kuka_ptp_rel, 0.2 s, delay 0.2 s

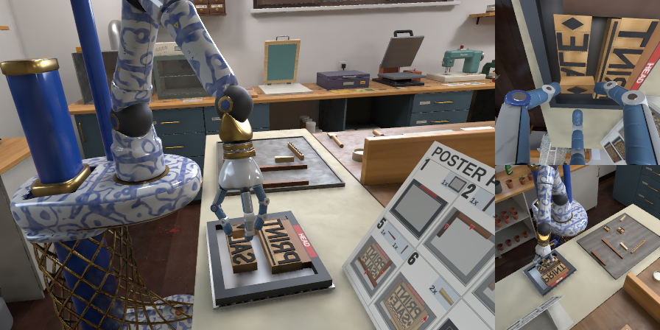R joints 46 21 0 120 -19 30 -6, 336 -337 84, 2 -25 -97, 92 -38 12, 54, tips 0 -36 146, 31 18 146, -28 16 146. Torso joints 572. Base. Camera 298 -879 452, 8 92 -39, 99 -11 -4

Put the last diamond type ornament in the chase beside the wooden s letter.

PTP_REL {A1 1.28, A2 2.35, A3 -0.34, A4 -2.68, A5 0.38, A6 0.33, A7 -1.29}
GRIP(38.4)
